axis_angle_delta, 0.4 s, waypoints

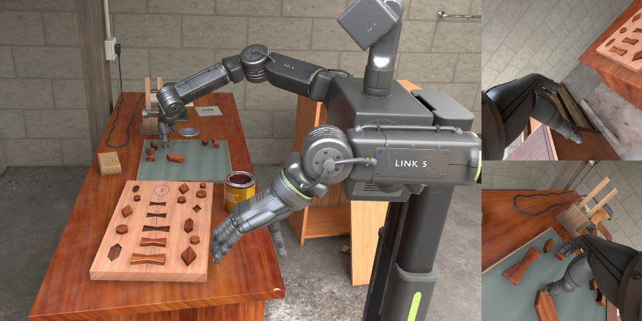R 610 -437 63, 0 1 -100, 25 -97 -1, 64, tips 13 1 104, 20 78 105, 5 78 105, -8 33 55, -18 33 50. L 353 446 272, 0 0 -100, -100 0 0, 81, tips 13 10 103, 18 -89 104, 3 -90 105, -11 -90 102, -24 -88 86. Base. Camera 393 1040 720, -3 -90 -44, -100 1 4

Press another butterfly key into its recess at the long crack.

right position: 0.6 -7.6 -0.2; rotation: -0.03 -0.05 -1.00 9.2; gripper: 6.4; thumb: 0.0 0.0 0.0; index: 0.0 -0.1 0.0; middle: 0.0 0.0 0.0; little: 0.0 0.0 0.0
left position: 0.0 0.0 0.0; rotation: -0.85 0.53 0.04 0.1
base: 0.0 0.0 0.0
